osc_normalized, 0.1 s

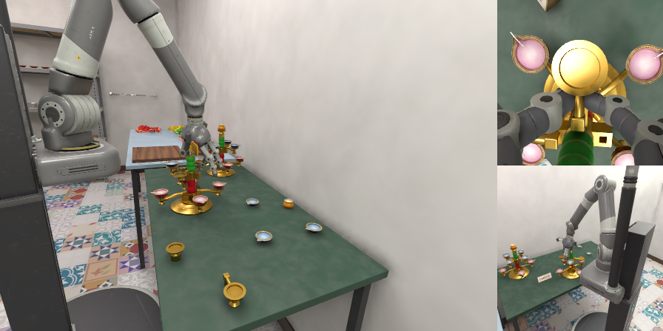R 457 -36 171, 12 17 -98, 55 -83 -8, 5, tips 0 -16 175, 30 95 176, 0 12 177, -30 94 176. Base. Camera -24 -896 455, 64 71 -28, 75 -66 5

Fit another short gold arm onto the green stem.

[0.000, -0.002, -0.012, 0.000, 0.000, 0.000, 1.00, 0.000, 0.000, 0.000, 0.000, 0.000, 0.000, 0.000, 0.000, 0.000, 0.000, 0.000, 0.000, 0.000, 0.000, 0.000]
